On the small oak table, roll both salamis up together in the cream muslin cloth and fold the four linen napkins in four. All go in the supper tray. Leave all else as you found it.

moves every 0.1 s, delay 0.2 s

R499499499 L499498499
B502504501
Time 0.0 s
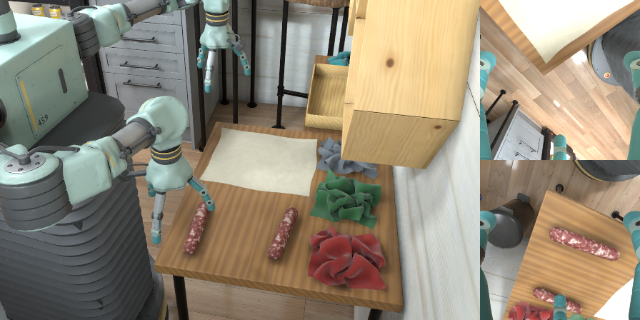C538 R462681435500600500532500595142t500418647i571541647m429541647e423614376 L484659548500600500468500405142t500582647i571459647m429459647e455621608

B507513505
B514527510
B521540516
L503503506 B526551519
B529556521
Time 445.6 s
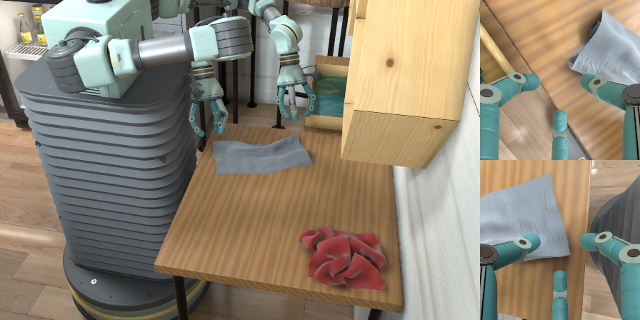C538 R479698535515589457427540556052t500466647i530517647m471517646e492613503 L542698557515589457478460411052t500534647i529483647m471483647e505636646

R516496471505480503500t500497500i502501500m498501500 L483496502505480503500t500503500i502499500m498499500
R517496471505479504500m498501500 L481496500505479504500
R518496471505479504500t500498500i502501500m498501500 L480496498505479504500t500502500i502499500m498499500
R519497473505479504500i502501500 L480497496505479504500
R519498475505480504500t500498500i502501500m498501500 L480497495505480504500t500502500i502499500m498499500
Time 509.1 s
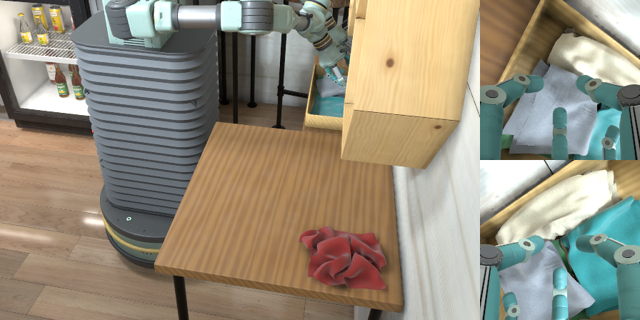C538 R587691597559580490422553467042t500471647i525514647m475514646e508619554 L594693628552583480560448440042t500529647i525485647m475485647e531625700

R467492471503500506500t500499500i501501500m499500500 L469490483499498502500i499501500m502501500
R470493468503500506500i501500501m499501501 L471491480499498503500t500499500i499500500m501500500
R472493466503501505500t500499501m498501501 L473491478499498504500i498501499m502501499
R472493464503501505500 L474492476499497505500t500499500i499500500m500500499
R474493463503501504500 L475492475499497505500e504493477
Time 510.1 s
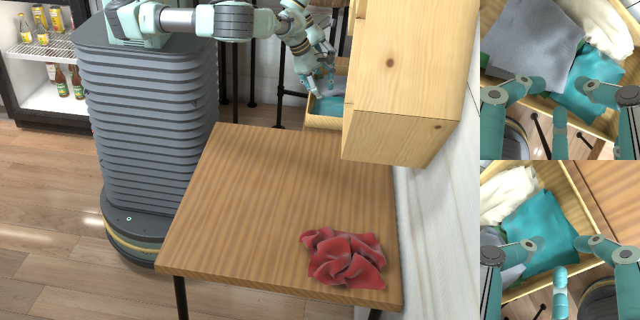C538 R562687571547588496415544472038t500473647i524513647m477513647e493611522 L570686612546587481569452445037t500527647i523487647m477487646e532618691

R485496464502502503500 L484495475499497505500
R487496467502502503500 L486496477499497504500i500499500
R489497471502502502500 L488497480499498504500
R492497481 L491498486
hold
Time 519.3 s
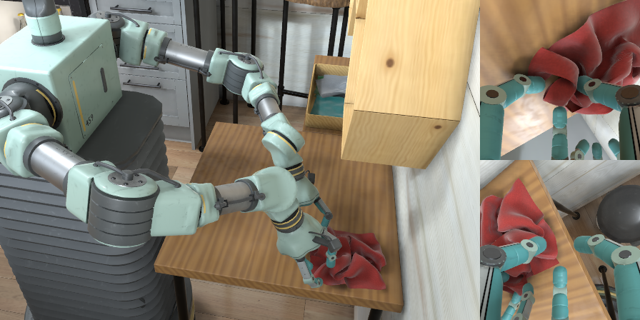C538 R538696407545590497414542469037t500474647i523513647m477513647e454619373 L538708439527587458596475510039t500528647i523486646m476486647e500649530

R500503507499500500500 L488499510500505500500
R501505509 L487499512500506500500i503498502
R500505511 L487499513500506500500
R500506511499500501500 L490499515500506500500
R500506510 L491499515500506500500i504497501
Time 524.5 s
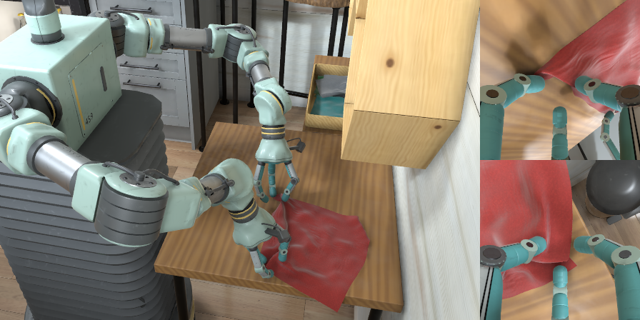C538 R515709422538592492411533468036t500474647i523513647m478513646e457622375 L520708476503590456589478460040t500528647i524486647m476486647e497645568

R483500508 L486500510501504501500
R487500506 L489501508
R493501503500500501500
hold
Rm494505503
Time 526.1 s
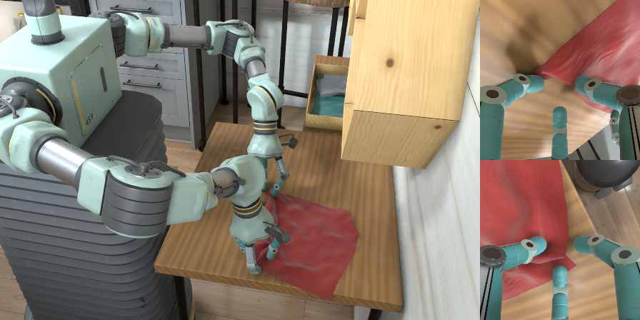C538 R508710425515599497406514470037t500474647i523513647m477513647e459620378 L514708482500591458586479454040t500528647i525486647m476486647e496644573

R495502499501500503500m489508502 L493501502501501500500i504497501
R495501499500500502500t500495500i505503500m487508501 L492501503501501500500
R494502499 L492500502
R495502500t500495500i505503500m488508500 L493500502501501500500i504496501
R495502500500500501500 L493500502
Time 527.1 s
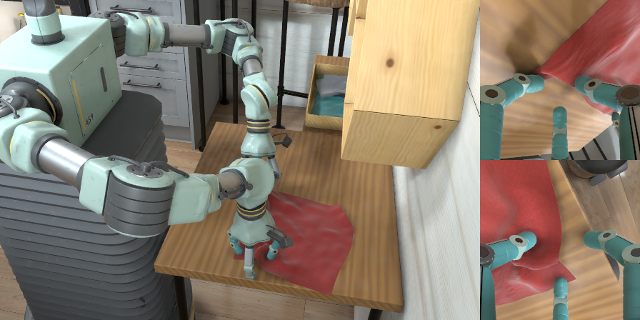C538 R506710425506600499405505470067t500461647i534519647m460524646e459620379 L510708483499591459585479451040t500528647i525486646m476486647e495644575

R496501500t500496500m496502501 L493500503
R496501499499500501500t500494500i505503500m495503501 L492500502501501501500
R495501499 L492500502i503497501
R495501499t500495500i505503500m494504500 L493500502500501500500
R495501500500499500500 L493500503500501500500
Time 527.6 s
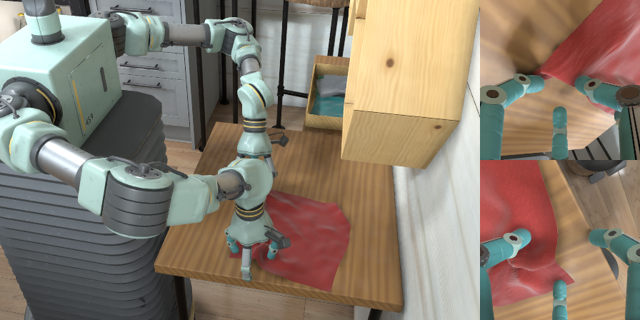C538 R504710425504600499405504470079t500454647i539523647m455525646e459620378 L507708485498592460584480450040t500528647i525486647m476486647e494643576

R495501500t500495500i505502500m494505500 L493500502501502500500
R495500500500499500500 L492500502e501497500
R495500500t500494500i505503500m495505500 L493500502
R496500499 L493500502500501500500
R496500499500500500500t500494500i505503500m495504500 L493500503500501500500i503497501
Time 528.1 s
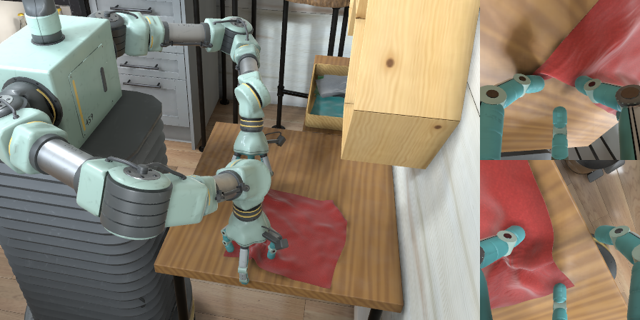C538 R503710425504600500405503469092t500448647i545526647m450529646e458620377 L504708486497592461583480448040t500528647i525486647m476486647e494643577

R496500499 L493500502
R496500500m498502501 L494500502501501500500
R497500500
Rm502499501 Li503497501
R499500500499500500500
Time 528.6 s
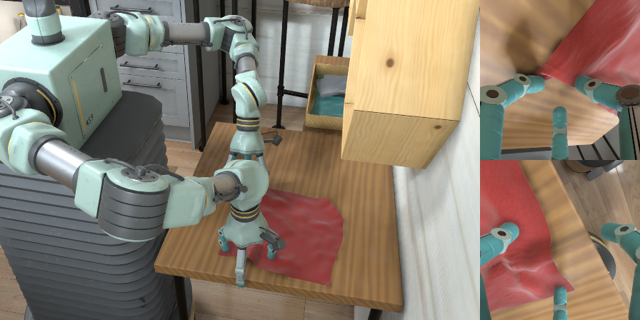C538 R501710424503600500405503470104t500442647i550529647m445532646e457620377 L502708487497592461582481447040t500528647i524486646m476486647e494642578

Rm503498500
Rm504498500
Rt500496500i504502500m501500500 L499499500
R499500499 L497499501500501500500
R498500499500500500500t500495499i505503499m499502500 L495499501
Rt500496499i504502499m497502500 L494500502
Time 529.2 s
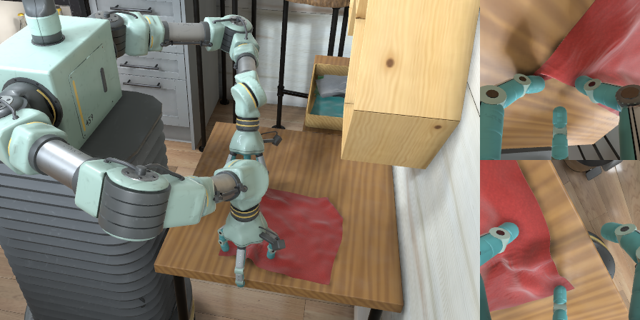C538 R501710424502600500405502470104t500441647i551529647m446531646e458620377 L502708487496592462582481446040t500528647i524486646m476486647e494642578

R497500499t500496500i503502500 L494500502501501500500
R496500499t500496500i504502500m495503500 L493500503501502500500
R496500500t500498500i502501500m497503500 L493500503
R495500500t500498500i502501500m496503500 L493500503i502498502
R495499501m497503500 L494500502500501500500
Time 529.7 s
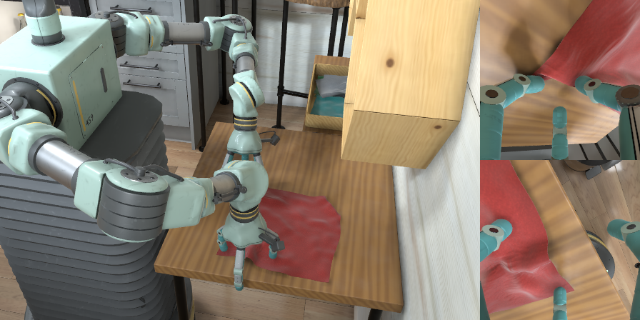C538 R500710424502600500405502470115t500434646i557533647m443533646e457620376 L500708488496592462581481445040t500528647i524486646m476486647e494642579

R494498502499500498500i501501500 L494500502500501500500
R493497503498500495500t500501500m500501500 L494500502
R492495504498500491500m501500501 L493500502500501500500
R490494504497500488500t500502500i499499500m503498500 L493500503500501500500i504497501
R490494504498500488500t500504501i495497501m505497502 L493500503i504496501
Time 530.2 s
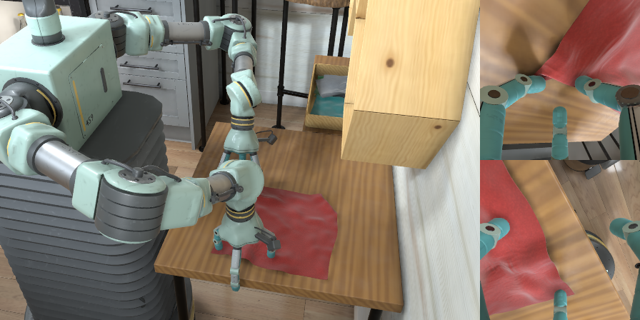C538 R499710424503600500405502470122t500432646i558534647m439536646e457620376 L498708489495593463580481443039t500528647i523487647m476486647e493642580

R490495504498500489500t500502500i498499500m502498500 L493500503500501500500
R491497504t500502501i497498501m503498501 L493500502500501500500
R491499505t500505501i492496501m508496501 L493500503500502500500
R491500505499500498500t500499500i499500500m501501500 L493500503
R490500505499500498500t500503500i494497500m506498500e502498502 L492500503500502500500i504496501
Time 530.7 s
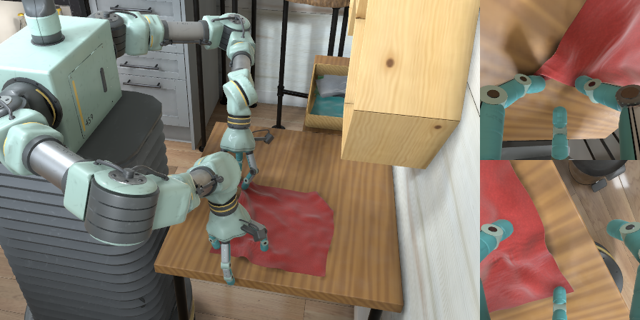C538 R495708426517598497406516469113t500436647i556532647m444532647e454619373 L495708490495593463579481442039t500528647i524486647m476486647e493642581

R489500505t500508500i489494500m511495500 L491500503
R489500505t500510500i488493500m511495500 L491500503501501500500
R488500506499500499500t500514499i485491498m515492498 L491500503501501500500
R488499506499500498500t500499499i505502499m496503499 L490500503501502500500
R487499506 L490500504501502500500
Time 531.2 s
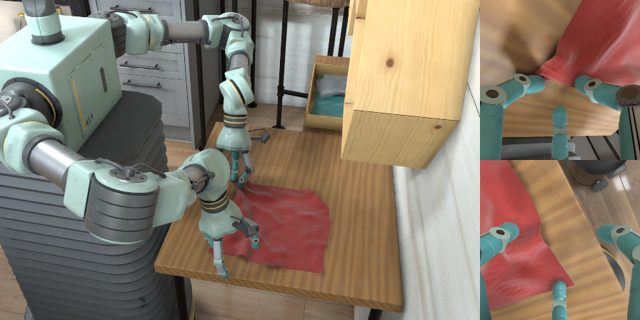C538 R492708428519598496406517469090t500444647i544526648m455525647e454618373 L493708491494593463578481440040t500528647i524486646m476486647e492642582

R487499507t500497500i508504500m493505500 L489500504501502500500
R487499507500500499500m497502500 L489500504501502500500
R486500508t500505500i497498500m502499500 L488500504501502500500
R486500507500500498500t500503500i496498500m504498500 L489500504501502500500
R485500508t500507499i491495499m510495499 L488500504501502500500i503497502
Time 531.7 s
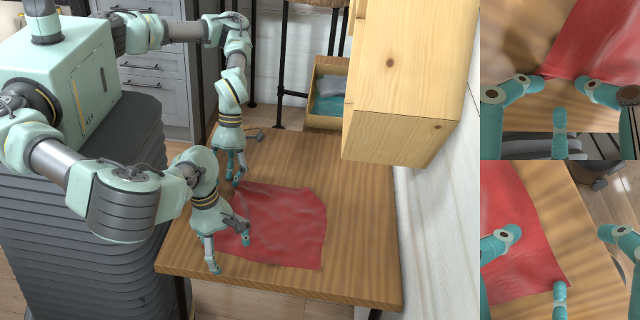C538 R487708431521598496407519469091t500446647i547527647m454526646e455618374 L489708493493593465576482438040t500528647i525486646m476486647e492642583

R484500508499500498500t500512499i485492498m515492498 L488500504501503500500
R484499508499500498500t500512499i486492498m514492498 L487500504502503500500
R484499508t500514498i484491497m515491497 L487500504502503500500
R485499508500500498500t500499501i504502501m495503502 L487500504
R488499506 L490500503501502500500
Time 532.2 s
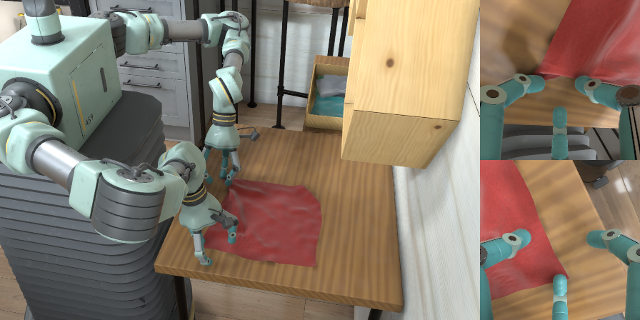C538 R481708434523597495407521469063t500458646i533519645m468518645e456620375 L485708495492594467574483435040t500528647i524486647m476486647e492641583

hold
R497499501
Rm497502500
hold
Rm497502500
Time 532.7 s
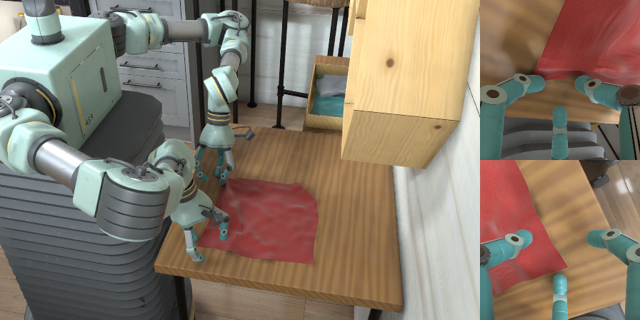C538 R478708436525597495408522469069t500457647i537521646m464520646e457620376 L481708496492595469572484433040t500528647i525486647m476486647e492641583

Rm497502500
R499499500
R499496500m497502501 L499497499i502497501
R499493500 L499493499
R499490500 L499490499
R501489500t500502500i498499500m503499500 L501489500500499499500t500501500i501499500m499500500
R508491498499499499500t500504500i495498500m506497499e500491502 L510491501503498495500i499502499
R517495497499499498500i497499500m503498499e501491502 L520494502505497491500i499502499
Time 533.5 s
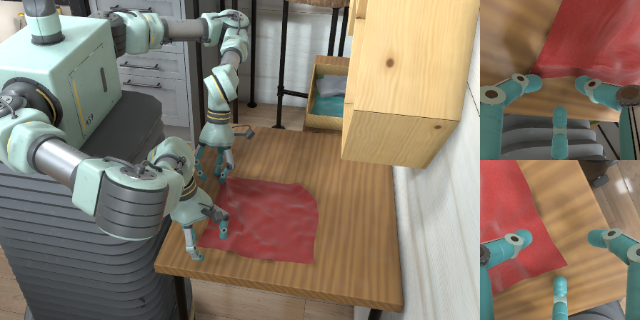C538 R478707436525597495407522469071t500457647i537521646m461522647e457619376 L481707496492595469572484433042t500528647i526483648m476486647e492640583

R524498495499499497500i498499500m503498500e501494502 L528496502508496487500
R528499495500499497500t500507499i493495499m508495499e500500501 L531498502509496486500t500501500m499499500
R528499495500499497500t500501500i499499500m501499500e500501500 L532498502509495486500
R528499494500499496500t500505499i494496499m506497499 L532499502509496486500t500502500i501500500m498499500
R528499495499499496500t500502500i498499500m502499500 L532498502509495485500t500501500
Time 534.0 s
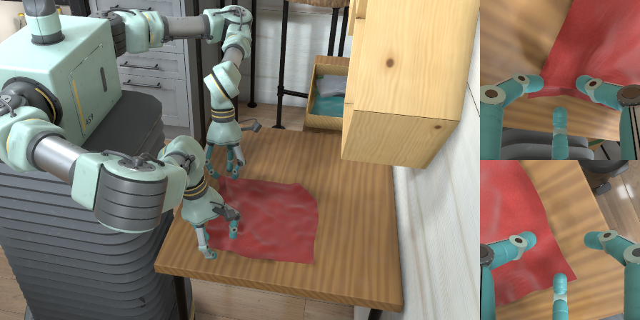C538 R486705434527596494409524468057t500463646i532518646m468518646e457616377 L491705497506597477573480434042t500529647i526485647m475486647e494636580

R528499495499499496500t500504499i496498499m505497499 L532498502509496485500t500501500i501499500e510484477
R528499495499499497500t500502501i499500501m501499501e502504502 L532498502509495485500e509486478
R527499495499499497500t500502500i498499500m502499500e503503503 L531499503508496486500
R519500496t500507499i492495498m508495498e503501503 L522501502506497490500
R510503498500499498500t500502500i498499500m502499500 L511504501
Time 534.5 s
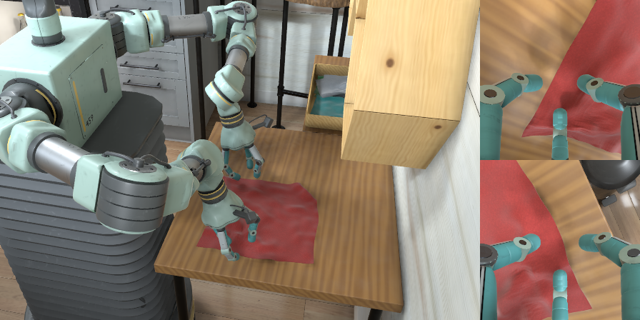C538 R497705432532595494410528466049t500467646i528516646m472516646e457617377 L505705498527596489572473436045t500531647i526484647m473485647e498630572

R502506500t500506498i493496498m508496498 L503506501
R499506500t500498501i503502502m497502502 L499507501
R499506500m497502501 L499506501
R499506500 L499506500
R499504500 L499504500
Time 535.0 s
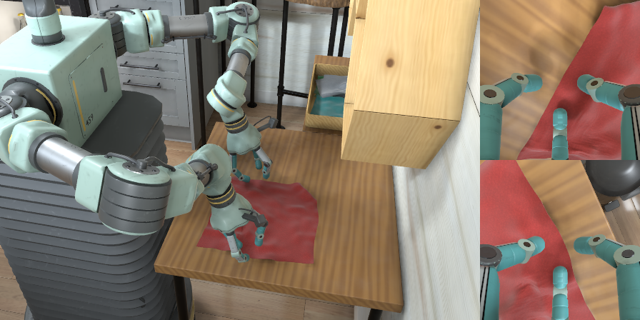C538 R501707431534594494411530465039t500471646i524514646m477514646e458618377 L510707498533594494571470436045t500531647i527484647m473485647e499629568

hold
R502500500 L502500500m499499500
R505500499m498501501 L505500499
R508500499 L508500499
R508500499 L509500499
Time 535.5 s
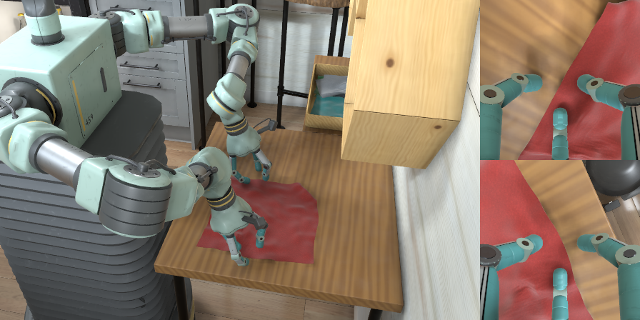C538 R502709431534594494411530465045t500469647i526515647m475515646e458620378 L510709498533594494571470436045t500531647i527484647m474485646e499631568

R508500499m497501501 L508500499m498499501
R508500499 L508500499m498498501
R509500498 L508500498
R509500498 L509500498m497498501
R509500499m497502502 L509500498
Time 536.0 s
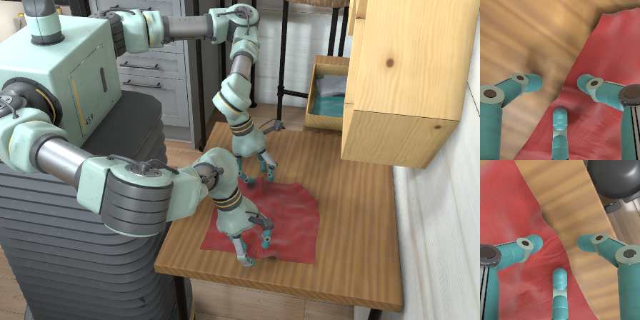C538 R505708431534594494411530465045t500469647i526515647m474515646e459620378 L513709498533594494571471436045t500531647i527484647m474485646e499631568

R508500499 L508500499
L506500499
Lm497498501
L501500500
hold
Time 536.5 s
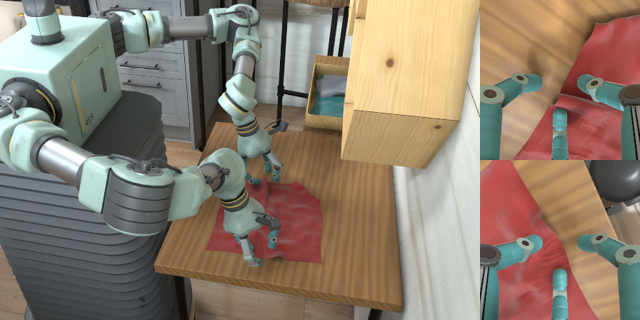C538 R509708430534594494411530465046t500469647i526515647m473515647e459620379 L517709497533594494571471436045t500531647i527484647m473485646e499631567

hold
R501501499500500501500t500497500i503502500m494504501 L500500500501500501500
R502500498500500502500t500496500i504502500m493504501 L500501500501500504500
R504500497500500503500t500494500i505503500m491506501 L501501499501500506500
R504500497500500503500t500497500i503502500 L501501499501500507500m497498502
R504501497500500504500t500495500i505503500m489507500 L500501499501500506500
R503501497i503502500 L500501500501500506500
